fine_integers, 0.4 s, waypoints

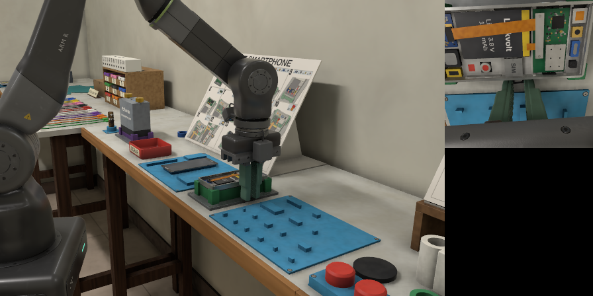R 511 9 18, 0 0 -100, 90 43 0, 13. Camera 340 -779 333, 14 95 -27, 99 -14 0
51102,945,1814,-16705,-26558,-17,1252

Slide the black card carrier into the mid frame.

51005,602,4166,-15511,-27251,4,1000
